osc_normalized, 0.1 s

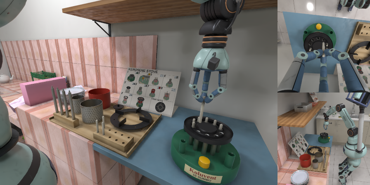R 389 -362 262, 1 0 -100, 43 90 0, 4, tips 0 -11 145, 9 4 146, -9 4 146. Base. Camera -50 -365 406, 83 45 -32, 48 -88 1

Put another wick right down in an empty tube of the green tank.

[-0.005, 0.002, -0.069, 0.000, 0.000, 0.000, 1.00, 0.000, 0.000, 0.000, 0.000, 0.000, 0.000, 0.000, 0.000, 0.000, 0.000, 0.000, 0.000]
